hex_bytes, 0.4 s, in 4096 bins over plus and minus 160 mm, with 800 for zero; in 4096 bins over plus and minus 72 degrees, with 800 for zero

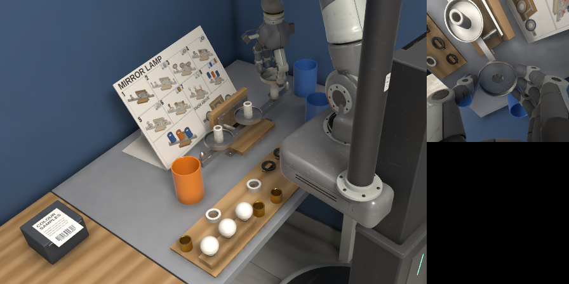R 121 778 1322, -1 100 2, -26 -2 96, 82, tips 0 -54 176, 30 43 177, 0 52 178, -30 43 178. Base. Camera 948, -6 62 78, 100 9 0

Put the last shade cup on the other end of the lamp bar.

7FF7FD83D8007FC7FE8EE800800800800800800800800800800800800800800800
